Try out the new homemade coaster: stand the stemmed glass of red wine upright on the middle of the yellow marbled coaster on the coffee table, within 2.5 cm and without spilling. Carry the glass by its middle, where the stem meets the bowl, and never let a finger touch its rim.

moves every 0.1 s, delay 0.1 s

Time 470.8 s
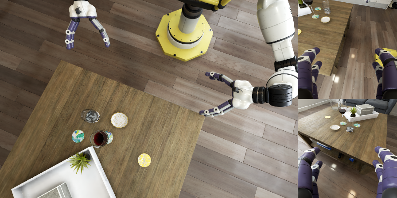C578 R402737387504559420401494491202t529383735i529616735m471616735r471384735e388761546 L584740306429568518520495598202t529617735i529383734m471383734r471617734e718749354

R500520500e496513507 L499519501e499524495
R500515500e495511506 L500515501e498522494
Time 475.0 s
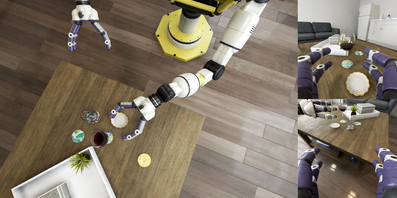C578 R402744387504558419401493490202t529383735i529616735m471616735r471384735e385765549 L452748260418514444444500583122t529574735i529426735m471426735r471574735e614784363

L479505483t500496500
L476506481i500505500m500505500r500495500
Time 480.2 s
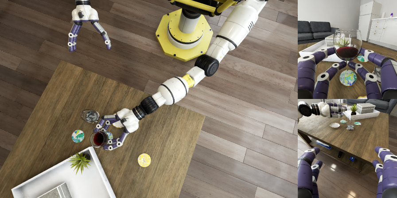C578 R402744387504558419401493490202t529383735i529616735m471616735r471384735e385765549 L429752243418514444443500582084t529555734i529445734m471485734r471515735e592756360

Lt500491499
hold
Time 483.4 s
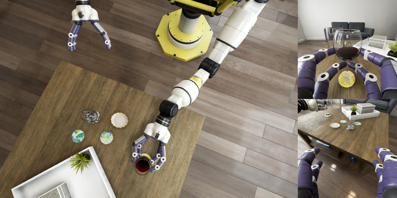C578 R402744387504558419401493490202t529383735i529616735m471616735r471384735e385765549 L490749209458515411410500543082t529554734i529446734m471486734r471514734e603777364

L501505498
L501503499
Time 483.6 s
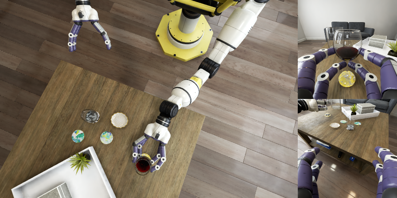C578 R402744387504558419401493490202t529383735i529616735m471616735r471384735e385765549 L490751209458515411410500543082t529554734i529446734m471486734r471514734e603777364

L501502500
L500502500
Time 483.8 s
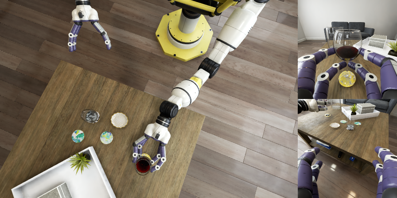C578 R402744387504558419401493490202t529383735i529616735m471616735r471384735e385765549 L490751209458514411410500543082t529554734i529446734m471486734r471514734e603778364

L500502500
L500502500i500513498m500511496r500488496
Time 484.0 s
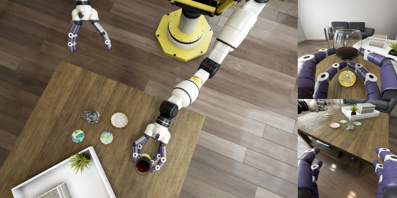C578 R402744387504558419401493490202t529383735i529616735m471616735r471384735e385765549 L490752209458514411410500543082t529554734i529446734m471486734r471514734e603778364

L500502500
L500502500
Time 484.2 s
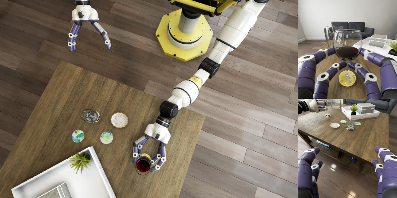C578 R402744387504558419401493490202t529383735i529616735m471616735r471384735e385765549 L490752209458514411410500543082t529554734i529446734m471486734r471514734e603778364

L500503500
L500500500
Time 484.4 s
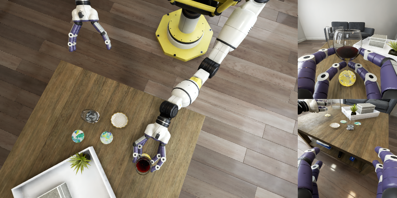C578 R402744387504558419401493490202t529383735i529616735m471616735r471384735e385765549 L490752209458514411410500543082t529554734i529446734m471486734r471514735e603778364

hold
hold
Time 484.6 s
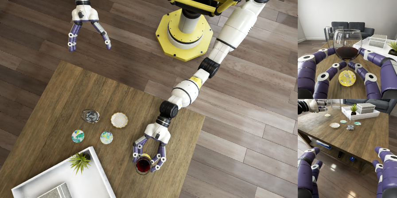C578 R402744387504558419401493490202t529383735i529616735m471616735r471384735e385765549 L490752209458514411410500543082t529554734i529446734m471486734r471514735e603778364

hold
hold
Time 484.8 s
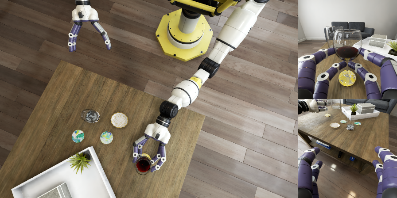C578 R402744387504558419401493490202t529383735i529616735m471616735r471384735e385766549 L490752209458514411410500543082t529554734i529446734m471486734r471514735e603778364

hold
Li500512498m500510496r500490496
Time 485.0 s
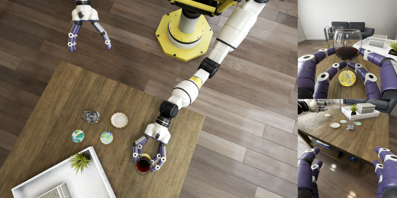C578 R402744387504558419401493490202t529383735i529616735m471616735r471384735e385766549 L490752209458514411410500543082t529554734i529446734m471486734r471514735e603778364

Lt500496499i500505499m500505498r500495498
Lt500501500i500499500m500499500r500501500
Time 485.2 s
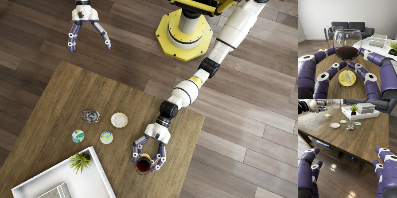C578 R402744387504558419401493490202t529383735i529616735m471616735r471384735e385765549 L490752209458514411410500543082t529554734i529446734m471486734r471514735e603778364

Lt500503500i500497500m500497500r500503500
Lt500505500i500496500m500496500r500505500
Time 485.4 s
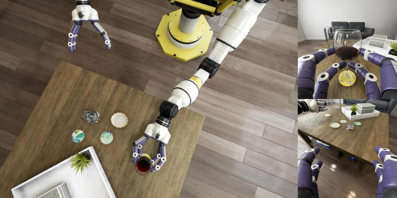C578 R402744387504558419401493490202t529383735i529616735m471616735r471384735e385765549 L490752209458514411410500543084t529555734i529445734m471485735r471515735e603778364

Lt500513500i500487500m500478500r500522500
Lt500523500i500476500m500462500r500538500
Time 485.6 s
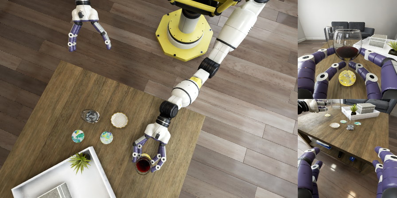C578 R402744387504558419401493490202t529383735i529616735m471616735r471384735e385765549 L490753209458514411410500543090t529558734i529443734m471482734r471518735e603778364

Lt500529500i500470500m500451501r500549501
Lt500518500i500481500m500458500r500542500
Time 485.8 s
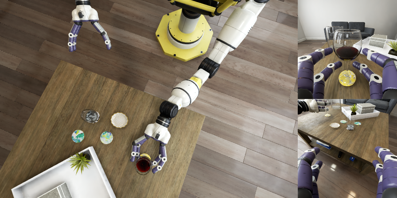C578 R402744387504558419401493490202t529383735i529616735m471616735r471384735e385765549 L490752209458514411410500543120t529573735i529428735m471458735r471542735e603778364

Lt500504500i500495500r500526499
Lt500494500i500505500m500488499
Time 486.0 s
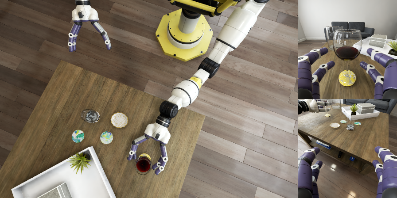C578 R402744387504558419401493490202t529383735i529616735m471616735r471384735e385765549 L490752209458514411410500543146t529586735i529414735m471431735r471569736e603778364

L501500503t500491500i500509500
L503499507t500493500
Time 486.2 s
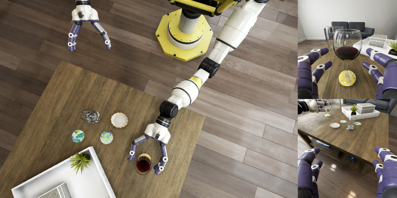C578 R402744387504558419401493490202t529383735i529616735m471616735r471384735e385765549 L490752209458514411410500543138t529582735i529418735m471425735r471575735e603778364

L507498514i500505500
L510496520
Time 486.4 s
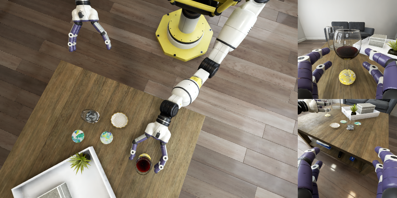C578 R402744387504558419401493490202t529383735i529616735m471616735r471384735e385766549 L491752211458515411410500543129t529577735i529422735m471425735r471576735e604780365

L513496527
L515494533e514527515
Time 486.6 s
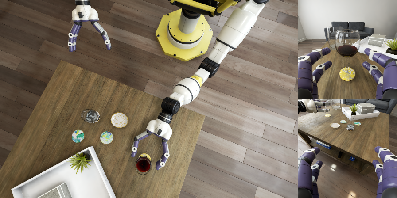C578 R402744387504558419401493490202t529383735i529616735m471616735r471384735e385766549 L493751216457515411410500543127t529576735i529424735m471424735r471576735e605784367

L517490537e514527515
L518485537e512523514
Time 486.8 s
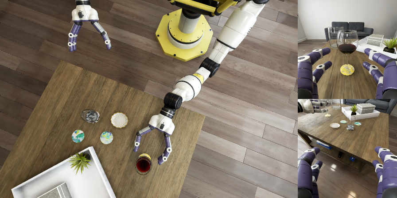C578 R402744387504558419401494490202t529383735i529616735m471616735r471384735e385766549 L497750223457514411410500543127t529576735i529424735m471424735r471576735e608789370

L516481534e508517512
L513479527e504509508
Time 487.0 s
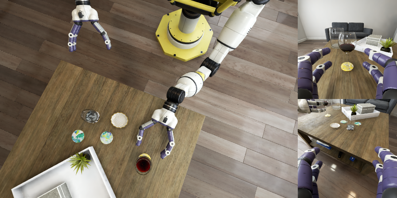C578 R402744387504558419401494490202t529383735i529616735m471616735r471384735e385766549 L501747231457514411410500543127t529576735i529424735m471424735r471576735e611795373

L509480521e501505505
L507484516e500503503
